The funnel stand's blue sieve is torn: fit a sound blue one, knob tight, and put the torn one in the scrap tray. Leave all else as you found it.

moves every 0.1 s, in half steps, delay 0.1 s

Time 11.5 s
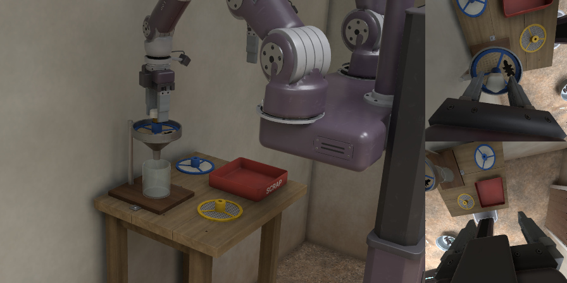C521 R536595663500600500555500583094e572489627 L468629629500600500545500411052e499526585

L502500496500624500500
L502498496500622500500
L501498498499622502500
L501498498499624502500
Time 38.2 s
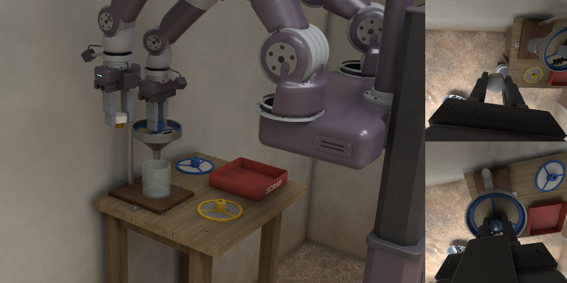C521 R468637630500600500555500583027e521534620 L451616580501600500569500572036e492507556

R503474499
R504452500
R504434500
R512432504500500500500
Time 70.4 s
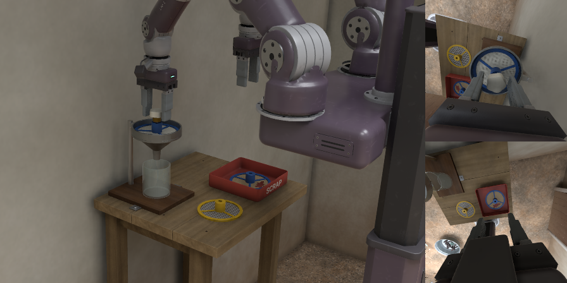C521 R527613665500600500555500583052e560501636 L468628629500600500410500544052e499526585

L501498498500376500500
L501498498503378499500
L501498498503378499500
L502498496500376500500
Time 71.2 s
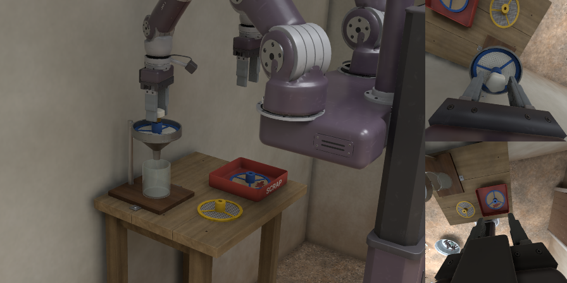C521 R527613665500600500555500583052e560501636 L468628629499600499475499403052e500527585

L500498496500376500500
L499498497500376500500
L501498498500378500500
L502498496503378499500
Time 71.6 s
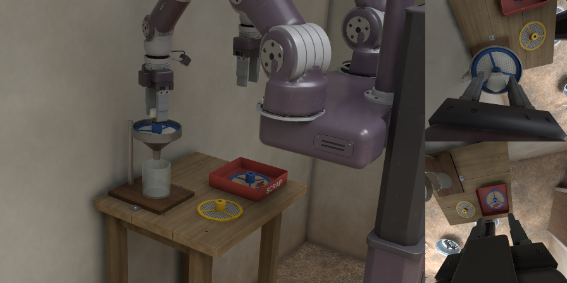C521 R527613665500600500555500583052e560501636 L468628629500600499560500420052e500527585

L502498496502376501500
L502498496500376500500
L501498498500378500500
L501498498500386500500
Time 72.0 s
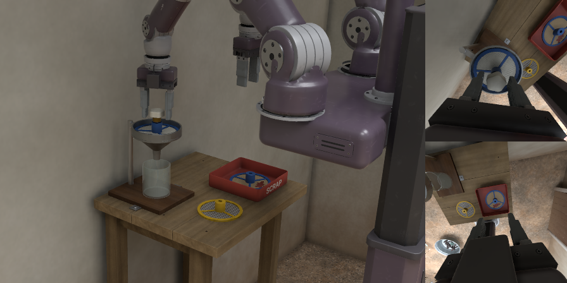C521 R527613665500600500555500583052e560501636 L468628629500600499600500495052e500527585

L501498498502426501500
L501498498502470501500
hold
hold
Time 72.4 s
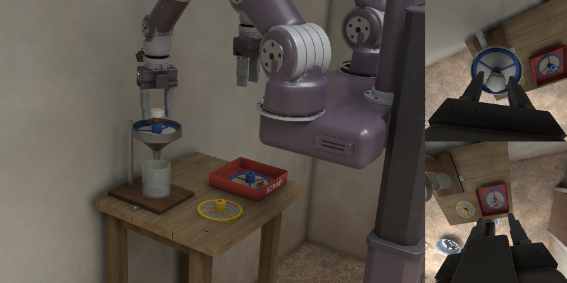C521 R527613665500600500555500583052e560501636 L468628629500600500592500539052e500527585

L502500496500506500460
L501500498500520500460
L501498498500558500463
L501500498500598500500
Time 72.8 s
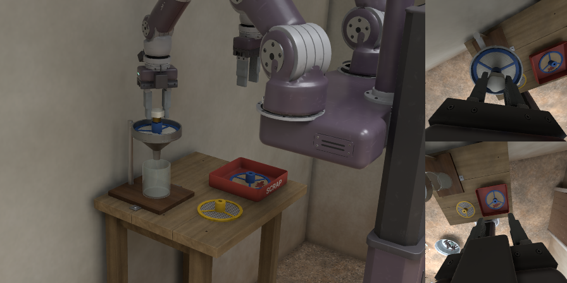C521 R527613665500600500555500583052e560501636 L468628629500600500596500529036e500527585

L501500498500618500500
L501500498500624500500
L501500498499624502500
L502500496499624502500
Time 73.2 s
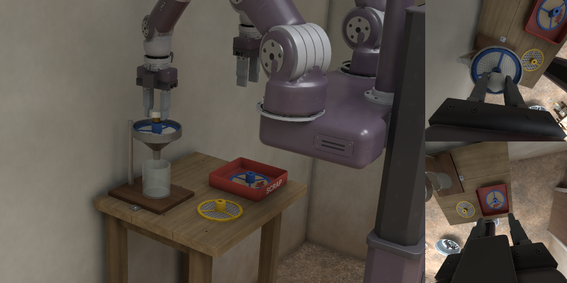C521 R527613665500600500555500583052e560501636 L468628629500600500585500448036e499527585

L502500496499624502500
L502500496499624502500
L502500496499622502500
L502500496500622500500
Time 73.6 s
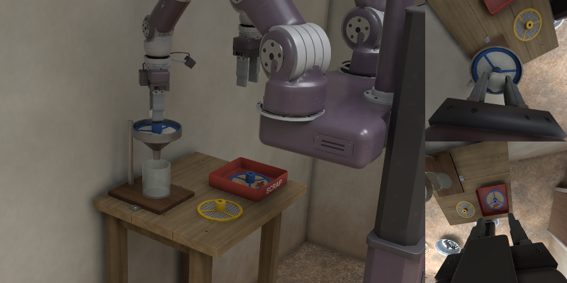C521 R527613665500600500555500583052e560501636 L468628629499600500514500401036e500527585

L502500496498624499500
L502500496497624501500
L502500496499624502500
L502500496499624502500
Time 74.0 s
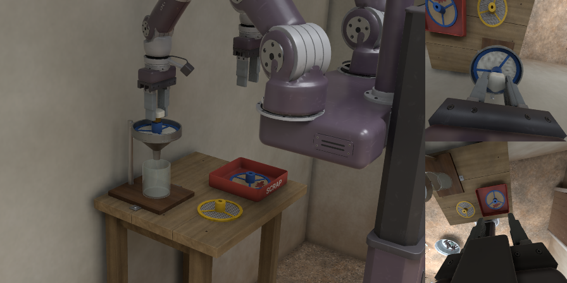C521 R527613665500600500555500583052e560501635 L468628629500600501432500427036e500527585

L502500496497624501500
L502500496497624501500
L502500496499622502500
L500500496499622502500
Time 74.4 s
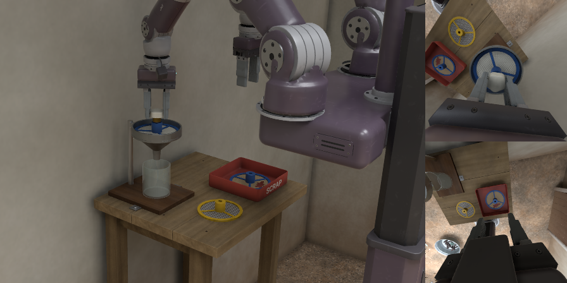C521 R527613665500600500555500583052e560501636 L468628629501600501400501507036e499527585

L500500496501624503500
L500500496501624503500
L500500496501624503500
L500500496501624503500
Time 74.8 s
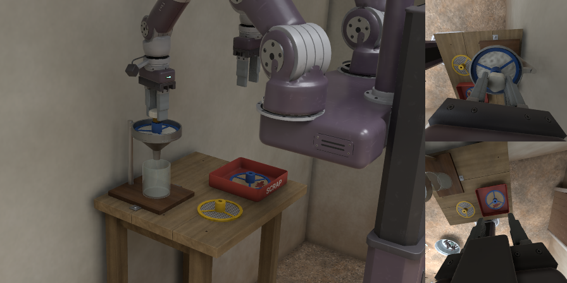C521 R527613665500600500555500583052e560501635 L468628629502600500442501581036e499527585

L500500496501624503500
L500500496501624503500
L500500496502624501500
L500500496502616501500
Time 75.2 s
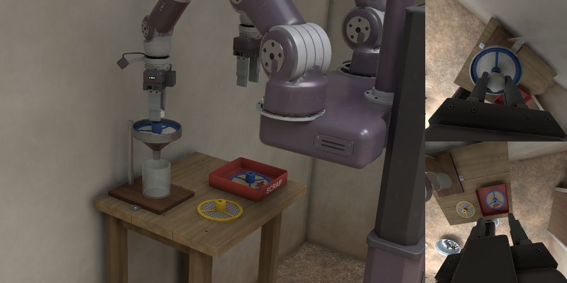C521 R527613665500600500555500583052e560501635 L468628629501600499527500596036e499527585

L499500497502574501500
hold
L501498498500504500500
hold
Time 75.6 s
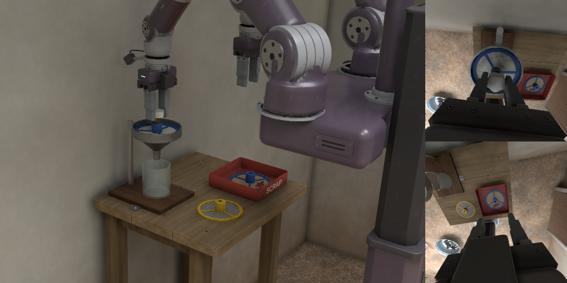C521 R527613665500600500555500583052e560501636 L468628629500600499565500576036e500527585

hold
L501498498500494500516
L501498498500482500500
L501498498501444498500
L499498497503402499500
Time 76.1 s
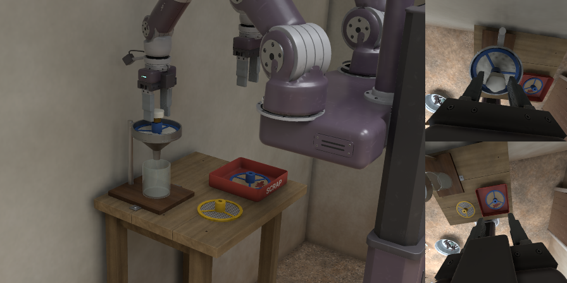C521 R527613665500600500555500583052e560501635 L468628629500600499557500582052e500527585

L499498497502380501500
L502498496500378500500
L503498499500378500500
L501498498500376500500
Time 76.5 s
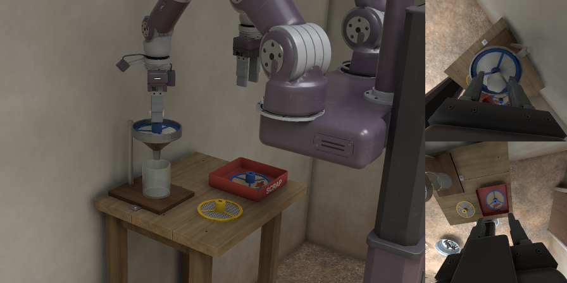C521 R527613665500600500555500583052e560501636 L468629629500600500478500598052e500527585

L501498498500376500500
L501498498501378498500
L501498498503378499500
L501498498500376500500
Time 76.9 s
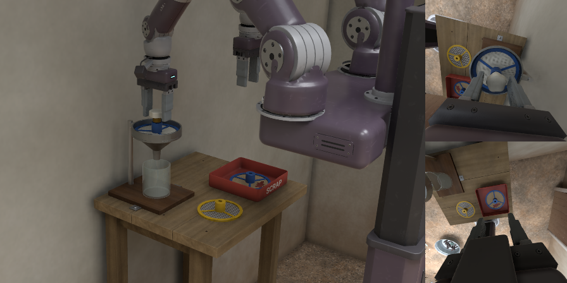C521 R527613665500600500555500583052e560501636 L468629629500600500410500545052e500527585

L501498498500376500500
L501498498500378500500
L502498496502378501500
L502498496503376499500
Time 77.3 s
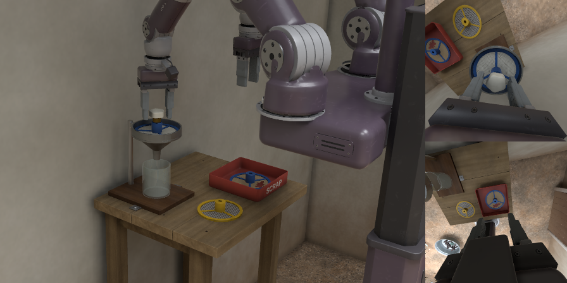C521 R527613665500600500555500583052e560501636 L468629629499600500409500459052e500527585

L501498498501376498500
L499498497501376498500
L499500497500378500500
L502498496500378500500
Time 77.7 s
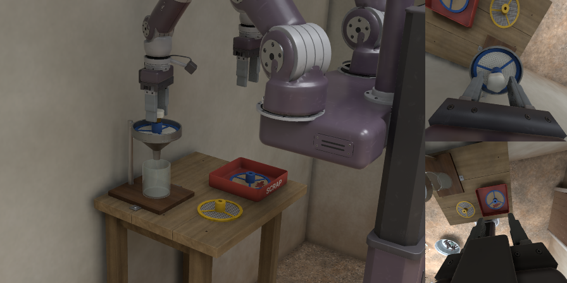C521 R527613665500600500555500583052e560501636 L468628629500600500475500403052e500527585

L502498496500378500500
L502498496502376501500
L501498498502376501500
L501498498503378499500
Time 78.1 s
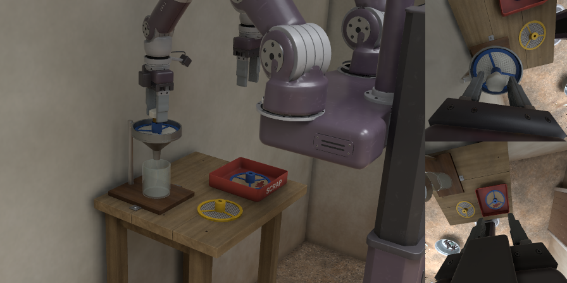C521 R527613665500600500555500583052e560501636 L468629629499600499559500419052e500527585

L501498498501378498500
L502498496500376500500
L501498498500376500500
L501498498502386501500
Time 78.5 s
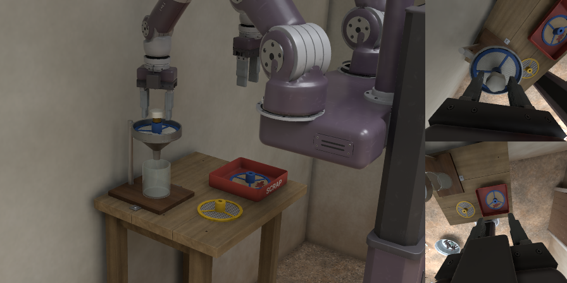C521 R527613665500600500555500583052e560501636 L468628629500600499600500494052e500528585

L501498498502426501500
L502498496500470500500
hold
hold
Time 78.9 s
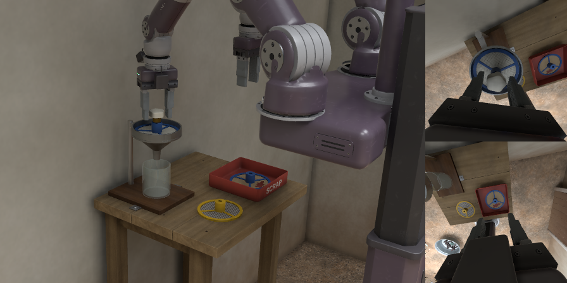C521 R527613665500600500555500583052e560501636 L468628629500600499593500538052e500528585

L501500498500508500460
L501500498500520500460
L501498498500558500460
L501498498500596500490
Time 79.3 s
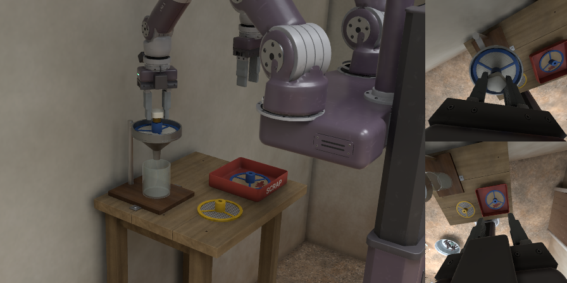C521 R527613665500600500555500583052e560501636 L468629629500600499596500528036e500528585

L501498498500618500490
L501498498500622500490
L501498498500624500500
L501498498500624500500
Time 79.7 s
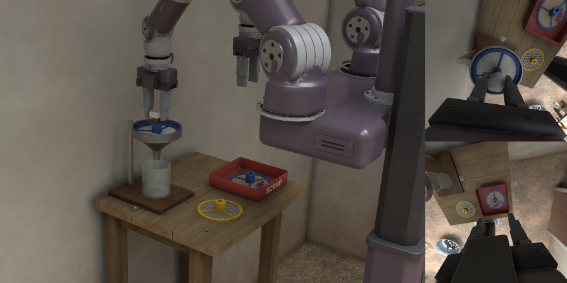C521 R527613665500600500555500583052e560501636 L468629629500600499585500448036e500528585

L501498498500624500500
L504498497499624502500
L504498497499622502500
L504498497500622500500
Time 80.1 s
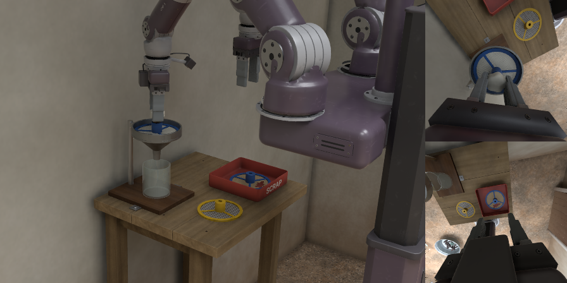C521 R527613665500600500555500583052e560501636 L467629629499600500513500401036e500528585

L504498497500624500500
L502498496498624499500
L502498496498624499500
L502498496499624502500
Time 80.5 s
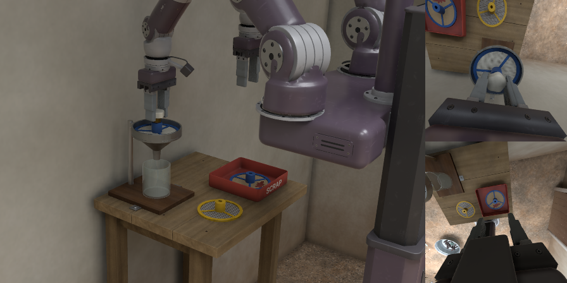C521 R527613665500600500555500583052e560501635 L468629629500600500431500427036e500527585

L502498496499622502500
L502498496499622502500
L502498496499624502500
L502498496499624502500
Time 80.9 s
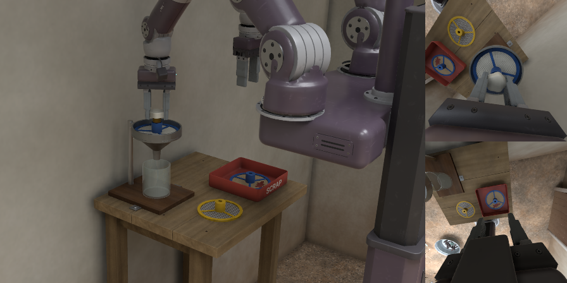C521 R527613665500600500555500583052e560501635 L468629629501600501400501507036e500528585

L502498496499624502500
L502498496501624503500
L500498496501622503500
L500498496501622503500
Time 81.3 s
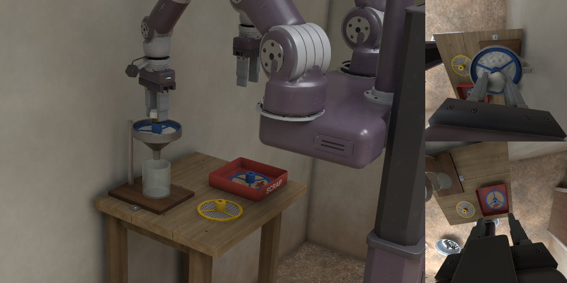C521 R527613665500600500555500583052e560501635 L468629629501600500442501582036e499528585

L500498496501624503500
L500498496501624503500
L499498497502624501500
L501498498500614500500
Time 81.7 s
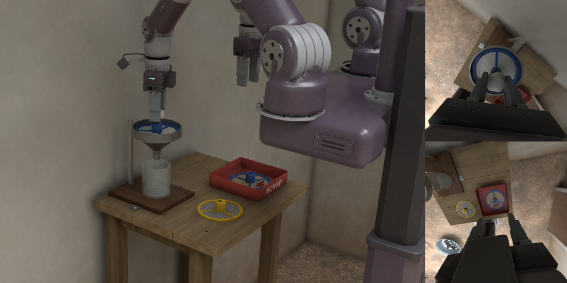C521 R527613665500600500555500583052e560501635 L468629629501600500527500596036e500528585

L501498498500574500500
hold
hold
L501498498500500500500
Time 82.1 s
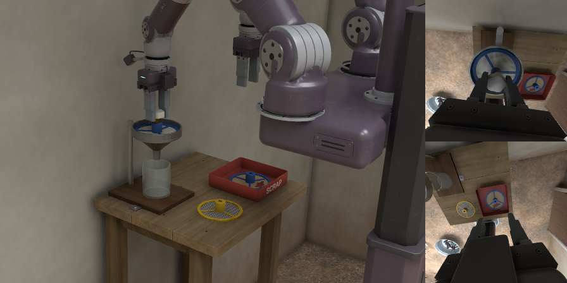C521 R527613665500600500555500583052e560501635 L468629629501600499565500576036e500528585

L501498498500500500516
L501498498500494500500
L501498498500482500500
L501498498502448501500
L502498496502414501500
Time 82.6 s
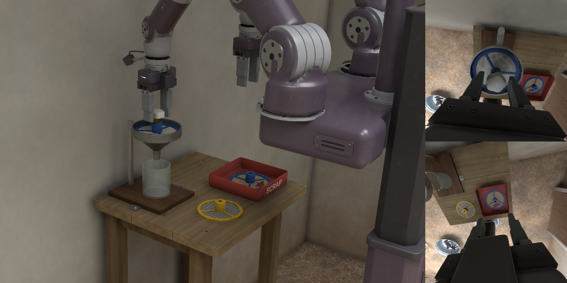C521 R527613665500600500555500583052e560501636 L468629629501600499561500579052e500528585

L502498496500394500500
L502498496501390498500
L501498498501390498500
L501498498500390500500
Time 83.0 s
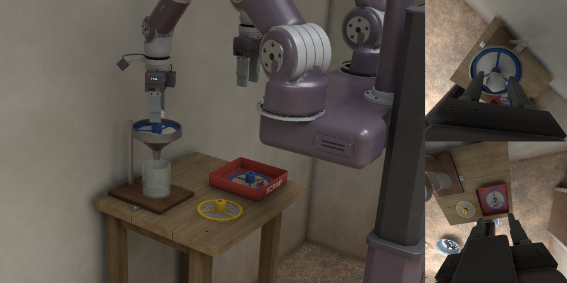C521 R527613665500600500555500583052e560501636 L468629629501600500496500600052e500528585

L501498498500388500500
L502498496500388500500
L502498496500390500500
L501498498500390500500
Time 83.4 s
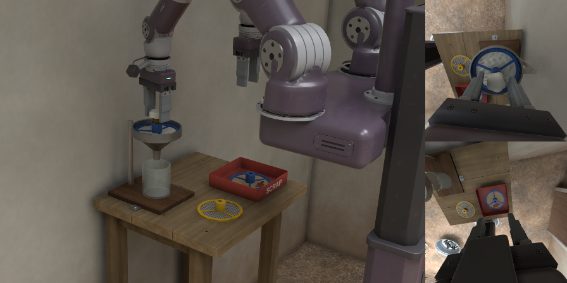C521 R527613665500600500555500583052e560501636 L468629629500600500426500567052e500528585

L501498498502390501500
L501498498503390499500
L502498496501390498500
L500498496501390498500
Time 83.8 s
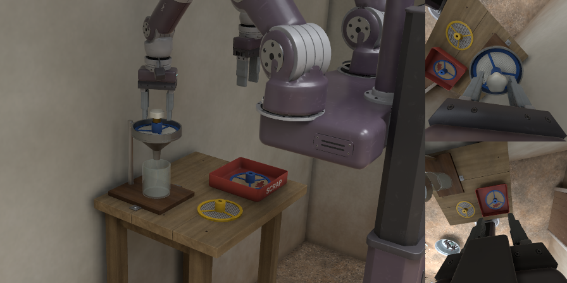C521 R527613665500600500555500583052e560501636 L468629629500600501400500494052e500527585

L499498497500390500500
L501498498500388500500
L501498498500388500500
L501498498500398500500
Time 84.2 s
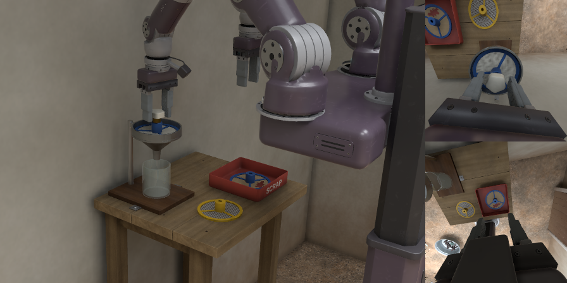C521 R527613665500600500555500583052e560501636 L468629629500600500434500425052e500528585

L501498498502434501500
hold
L502498496500496500500
hold
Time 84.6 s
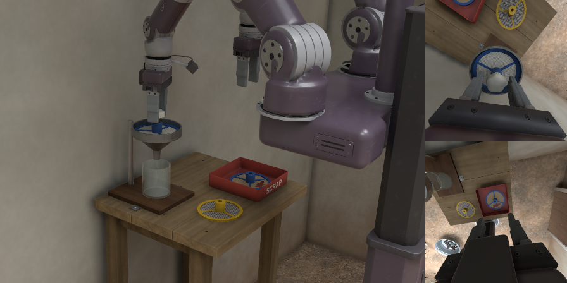C521 R527613665500600500555500583052e560501636 L468629629499600500478500402052e500527585

hold
L501498498500506500460
L501498498500518500460
L502498496500550500463
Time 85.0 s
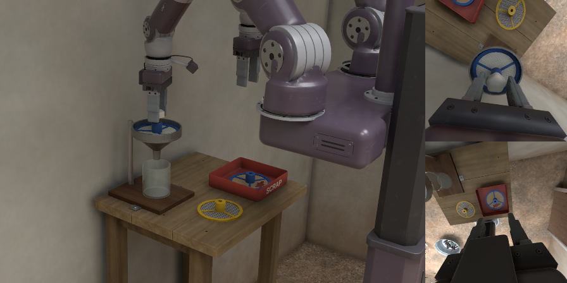C521 R527613665500600500555500583052e560501636 L468629629499600500477499403037e500528585

L502498496500582500500
L502498496500600500500
L501498498500604500500
L501498498500602500500
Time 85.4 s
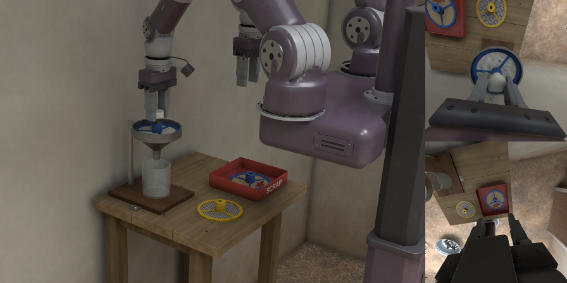C521 R527613665500600500555500583052e560501636 L468629629499600500433500426036e500527585

L501498498500602500500
L501498498500604500500
L501498498499604502500
L503498499499604502500
